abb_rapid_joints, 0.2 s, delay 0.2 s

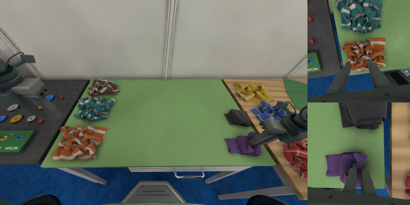R joints 84 97 -98 130 -92 74 -135, 349 -477 832, 3 14 -99, -22 -97 -14, 10. L joints 111 80 -94 134 104 -100 55, 390 408 999, 1 1 -100, 1 -100 -1, 50. Torso joints 643. Base. Head 0 48. Camera 131 0 1367, 67 0 -74, 0 -100 0
T_ROB_R: MoveAbsJ [84.3,97.1,-97.9,130.2,-92.5,73.7,-134.8], vmax, fine, tool0;
T_ROB_R: g_MoveTo 10.3;
T_ROB_L: MoveAbsJ [111.2,80.3,-94.1,133.6,103.6,-99.7,55.0], vmax, fine, tool0;
T_ROB_L: g_MoveTo 49.9;
Set_torso [643.3];
Set_base [0.0,0.0,0.0];
Set_head [0.1,48.0];

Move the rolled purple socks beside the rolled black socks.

T_ROB_R: MoveAbsJ [84.5,95.2,-96.8,132.4,-95.2,77.4,-130.8], vmax, fine, tool0;
T_ROB_R: g_MoveTo 5.1;
Set_base [0.0,0.2,0.0];
